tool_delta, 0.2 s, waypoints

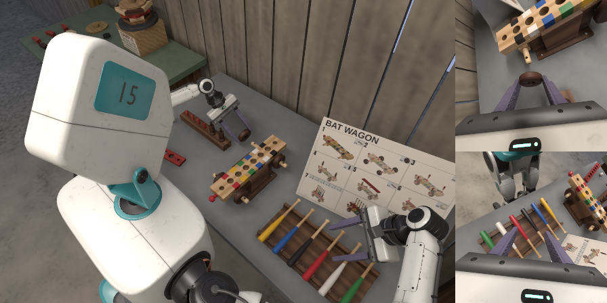R 234 836 349, -54 82 21, 2 -24 97, 73. L -13 915 864, 52 81 -27, -78 32 -54, 59. Base. Camera 987, -7 76 64, 100 9 0

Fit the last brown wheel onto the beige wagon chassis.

R500501501500500500500 L514503512503512489490 B500500500
